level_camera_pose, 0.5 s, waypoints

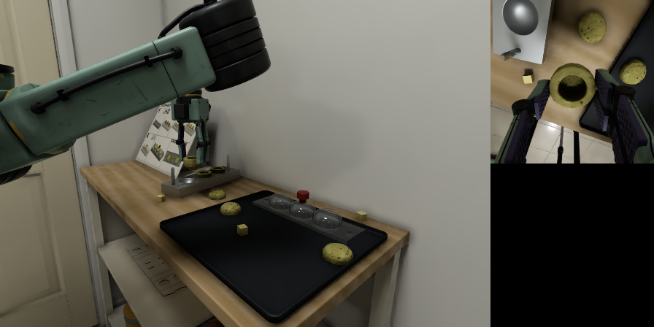R -142 147 704, 0 100 -1, 91 0 -42, 51. Base. Camera 281, 0 23 97, 100 0 0
R465537426500600499591500458051 B500500500

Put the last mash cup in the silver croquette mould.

R454539452500600500592500460050
